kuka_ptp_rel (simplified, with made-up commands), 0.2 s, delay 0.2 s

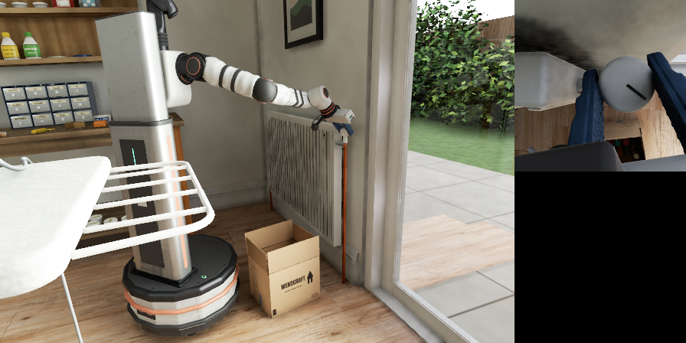R joints -7 70 79 52 -43 30, 441 -610 751, 55 -33 -77, -51 -86 0, 41. Torso joints 627. Camera -957 -925 990, 85 45 -28, 45 -89 -6

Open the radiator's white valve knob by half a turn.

PTP_REL {A1 10.54, A2 -9.04, A3 -5.30, A4 -14.88, A5 -8.93, A6 7.52}
GRIP(31.4)
